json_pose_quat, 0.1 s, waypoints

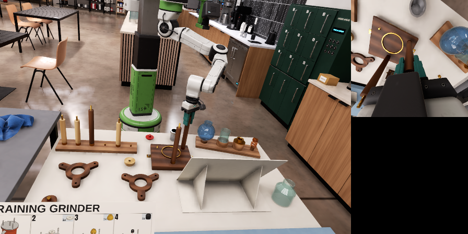R 830 -23 209, 0 0 -100, -36 93 0, 25. Base. Camera 1796 -603 818, -79 41 -47, 39 91 15
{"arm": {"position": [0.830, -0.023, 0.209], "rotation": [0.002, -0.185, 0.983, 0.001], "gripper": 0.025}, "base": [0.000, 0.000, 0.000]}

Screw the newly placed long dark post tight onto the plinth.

{"arm": {"position": [0.830, -0.024, 0.209], "rotation": [0.002, 0.012, 1.000, 0.000], "gripper": 0.035}}
